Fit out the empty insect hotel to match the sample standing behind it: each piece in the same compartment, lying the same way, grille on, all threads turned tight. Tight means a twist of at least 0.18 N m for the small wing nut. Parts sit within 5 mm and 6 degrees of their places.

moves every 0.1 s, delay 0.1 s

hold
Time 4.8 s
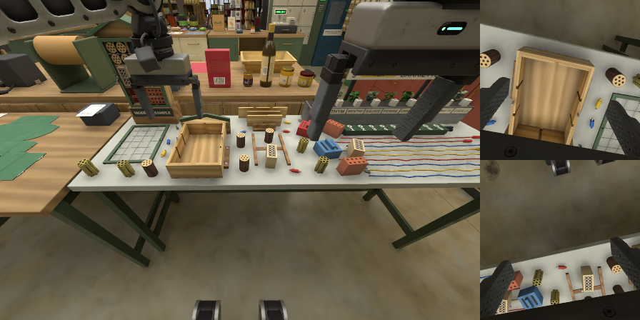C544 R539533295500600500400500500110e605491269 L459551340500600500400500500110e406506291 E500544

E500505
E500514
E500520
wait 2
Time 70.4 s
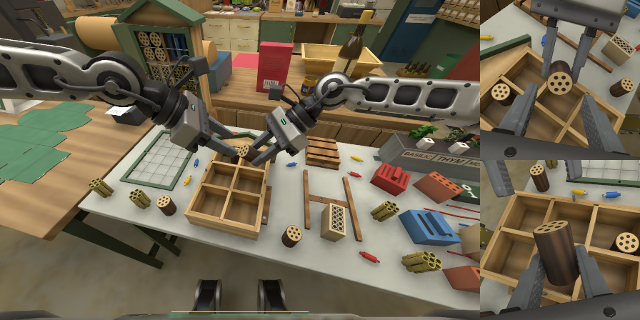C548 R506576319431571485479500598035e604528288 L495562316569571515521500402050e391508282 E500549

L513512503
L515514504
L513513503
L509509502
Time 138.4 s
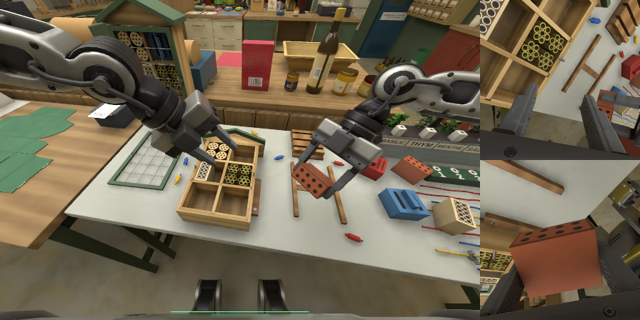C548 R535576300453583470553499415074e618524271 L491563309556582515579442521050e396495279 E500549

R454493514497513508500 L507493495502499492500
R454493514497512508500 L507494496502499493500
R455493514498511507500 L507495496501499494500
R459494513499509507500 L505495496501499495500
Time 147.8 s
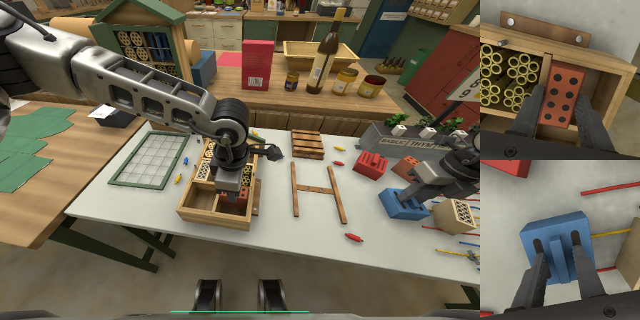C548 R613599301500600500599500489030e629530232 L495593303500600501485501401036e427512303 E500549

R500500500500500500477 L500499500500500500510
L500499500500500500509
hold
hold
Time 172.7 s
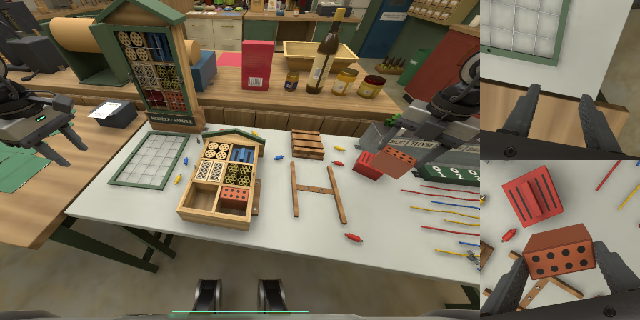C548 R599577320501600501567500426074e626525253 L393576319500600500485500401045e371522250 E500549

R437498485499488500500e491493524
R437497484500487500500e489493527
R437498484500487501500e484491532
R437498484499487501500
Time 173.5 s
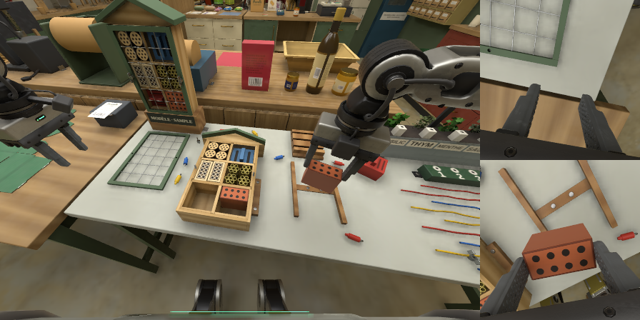C548 R545575307500600500589500455074e612518279 L393576319500600500485500401045e371522250 E500549

R437497484500489500500
R438497484499489501500
R438497485499490501500
R442497486500491501500
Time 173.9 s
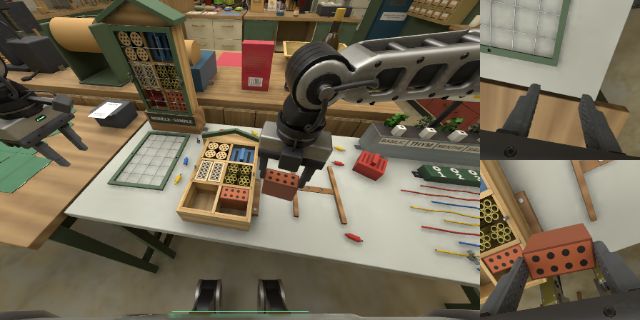C548 R519574300501600500596499471074e590513296 L393576319500600500485500401045e371522250 E500549

R449499487500492501500
R461503490500494501500
R473508494500496500500
R486511498
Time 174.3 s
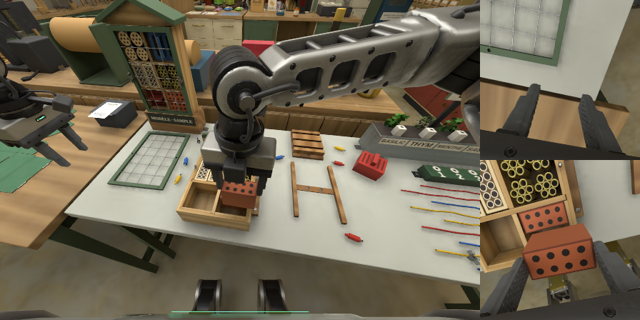C548 R497574294500600500599500483074e568512304 L393576319500600500485500401045e371522250 E500549

R495511499
R500507500
hold
hold
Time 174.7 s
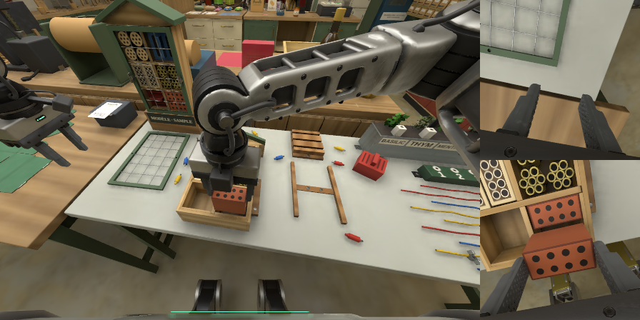C548 R493579293500600500599500484074e564515305 L393576319500600500485500401045e371522250 E500549

hold
R500500500
R500501500
R501503500
R501504500
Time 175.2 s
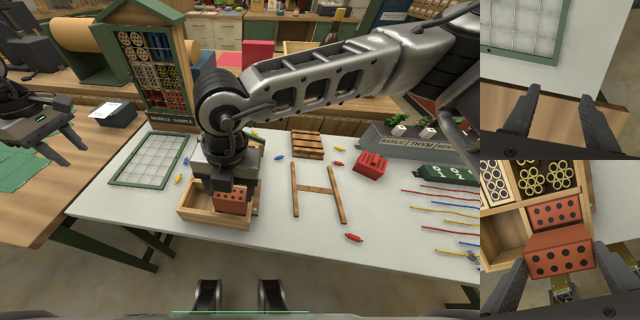C548 R493579293500600500599500484074e564515305 L393576319500600500485500401045e371522250 E500549

R500505500
R499505500
R500505500
R500504500
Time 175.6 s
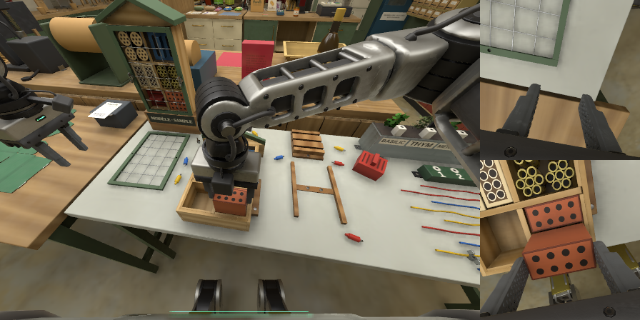C548 R494582294500600500599500484074e564516306 L393576319500600500485500401045e371522250 E500549

hold
R500500500
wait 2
R500507500
R500514500
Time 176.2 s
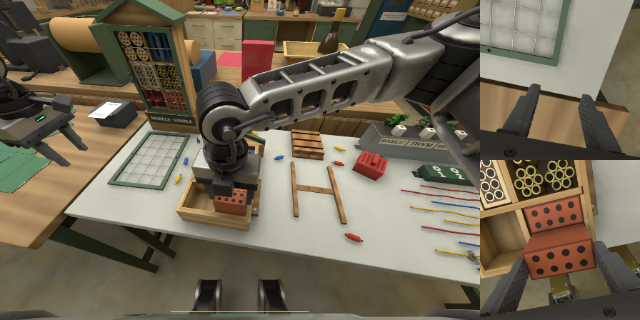C548 R494583293500600500599500484074e564517306 L393576319500600500485500401045e371522250 E500549

R500518500
R500519500
R500515500
R500510500
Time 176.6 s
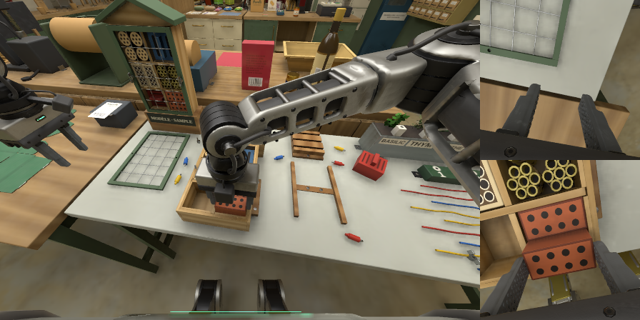C548 R494590294500600500599500484074e563521306 L393576319500600500485500401045e371522250 E500549

hold
R500501500500500500510
R500500500
hold
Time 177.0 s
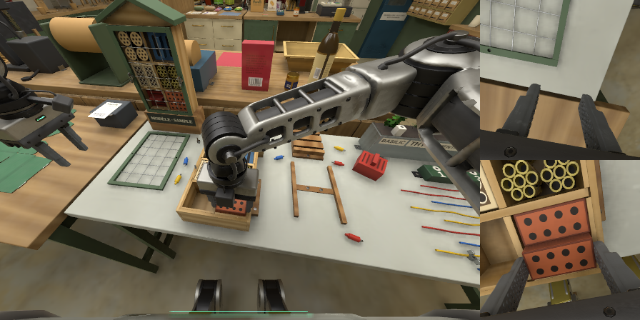C548 R494593294500600500599500484076e563522307 L393576319500600500485500401045e371522250 E500549

hold
hold
hold
R500494500e500492499
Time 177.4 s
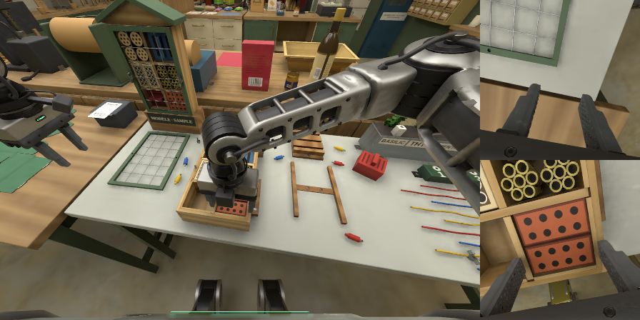C548 R494593294500600500599499484084e563523307 L393576319500600500485500401045e371522250 E500549

R502487500500499500500e505489499
R512481504500492500500
R524480509500485500460
R539487515500477500460
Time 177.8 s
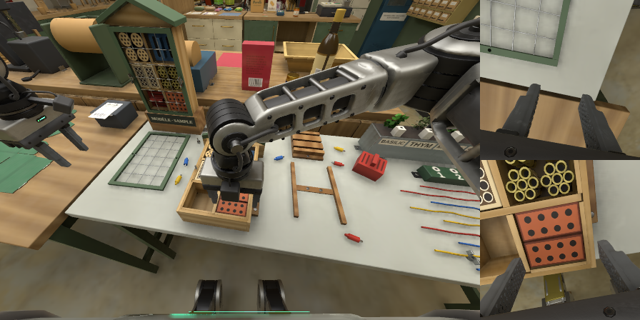C548 R497588295500600500600500492084e565519306 L393576319500600500485500401045e371522250 E500549

R551494519500470500460
R557499521500466500486
R558500521500464500500
R557500521500462499500
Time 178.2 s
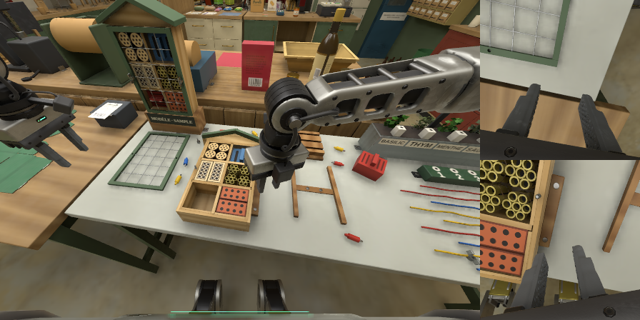C548 R519585303500600500593500536030e587519299 L393576319500600500485500401045e371522250 E500549

R557500521500460499500
R557501521500459499500
R558501521500458499500
R558500522500458499500
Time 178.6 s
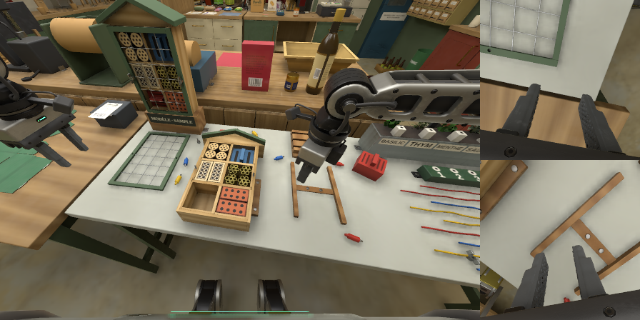C548 R544585312500600500557500582030e607522285 L393576319500600500485500401045e371522250 E500549

R557499522500458500500e522502470
R557500521500458500500e518502473
R557500521500458499500e514502477
R558500521500460499500
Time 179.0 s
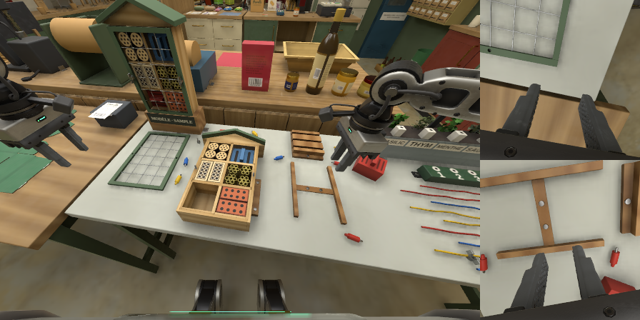C548 R569585321499600500499500600030e618524271 L393576319500600500485500401045e371522250 E500549

R557499522500462499500
R556499522500464500500
R555500521500466500500
R549501518500470499500
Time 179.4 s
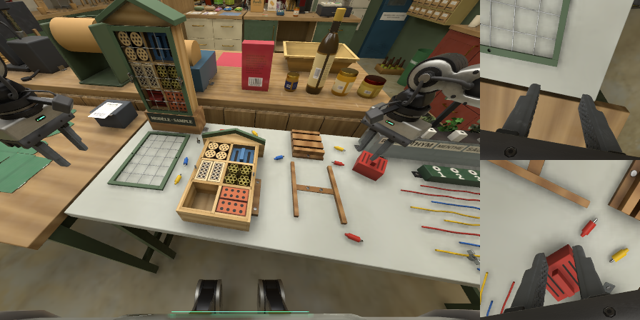C548 R594585331499600500447500584030e622525265 L393576319500600500485500401045e371522250 E500549

R539503515501476499500
R525505510501485499500
R513507506500493499500
R505505503
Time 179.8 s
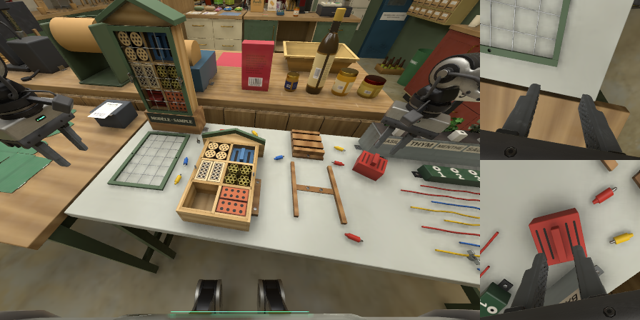C548 R609586336500600500424500565030e622526265 L393576319500600500485500401045e371522250 E500549

hold
hold
hold
R499506500
R499513500
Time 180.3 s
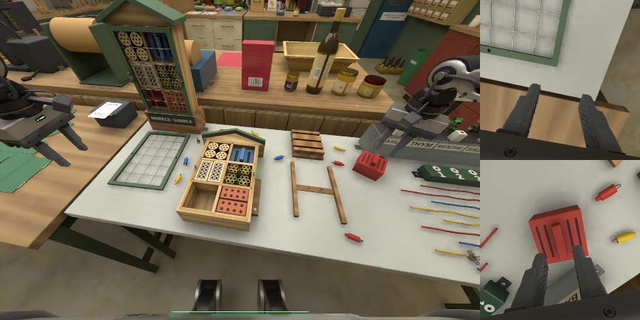C548 R609587337500600500424500564030e621526266 L393576319500600500485500401045e371522250 E500549

R500522500
R500526500
R500522499
R500515500e500501501
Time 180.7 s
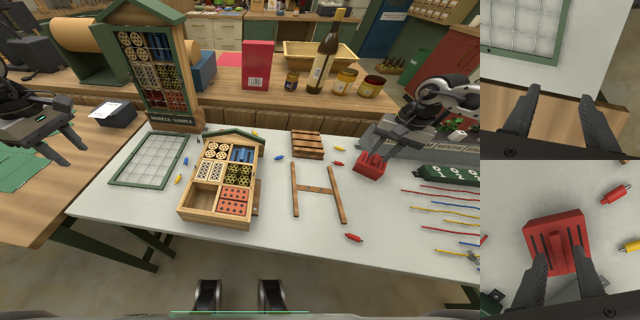C548 R609597336501600500424501565030e621528267 L393576319500600500485500401045e371522250 E500549

R500507500e500499501
Re500500500
hold
hold
